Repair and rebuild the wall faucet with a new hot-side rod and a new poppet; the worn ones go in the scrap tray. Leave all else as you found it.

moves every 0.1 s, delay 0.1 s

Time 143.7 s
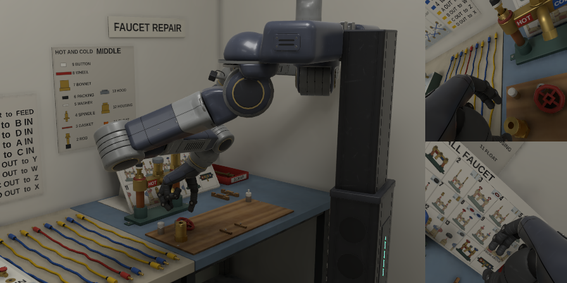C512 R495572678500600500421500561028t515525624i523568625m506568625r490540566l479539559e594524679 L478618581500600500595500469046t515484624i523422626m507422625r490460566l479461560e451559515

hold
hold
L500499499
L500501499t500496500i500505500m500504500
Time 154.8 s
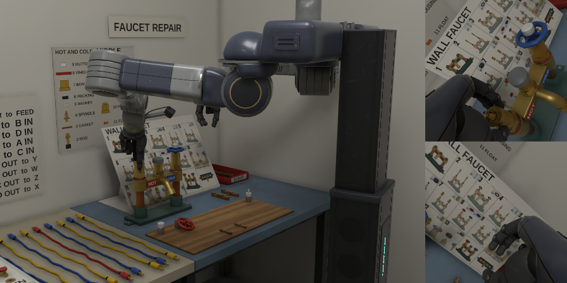C512 R495572679500600500421500561028t515525624i523568625m506568625r490540566l479539559e594523679 L443594623500600500510500401023t516472624i524434625m506434625r490457556l478458551e445525521

L501498499500533500500e504555504
L500499499500539500500e508547520
L500500499500545500500
L501499499500548501500
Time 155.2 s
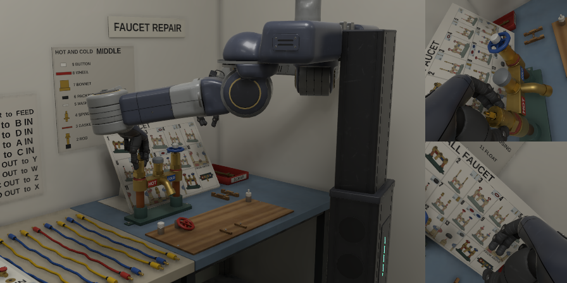C512 R495572679500600500421500561028t515525624i523568625m506568625r490540566l479539559e594523679 L443595623501600500457500410023t515473624i524434625m507434625r490457556l478458551e447543528

L500500499500549501500
L501499499500538500500
L501499498500518500500
L501499498500505501500
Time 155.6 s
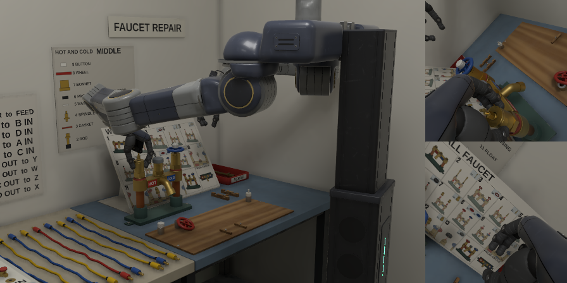C512 R495572679500600500421500561028t515525624i523568625m506568625r490540566l479539559e594523679 L443595623501600500415501447023t515473624i524434625m507434625r490457556l478458551e451542543

hold
hold
Lt500488497i499506499m500505498
L501499498500495500500t501500500i500500501m500501500
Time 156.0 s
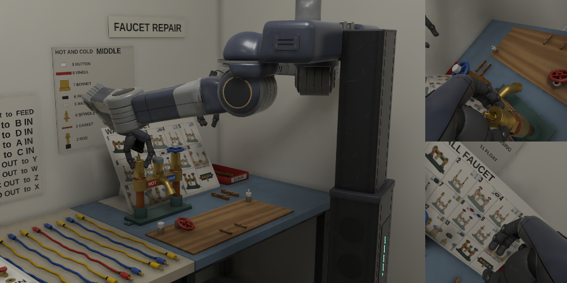C512 R495572678500600500421500561028t515525624i523568625m506568625r490540566l479539559e594523679 L443595623500600500413500451023t515473624i524434625m507434625r490457556l478458551e452542545

L500499498500479500500t500501500i500499500m500499500e491503475
L500500498500462500500t500502500i500497500m500497500
L500499497500454500500t500503500i500496500m500496500
L500499498501453500500t500504500i500495500m500495500r500501502l500501501e492500458
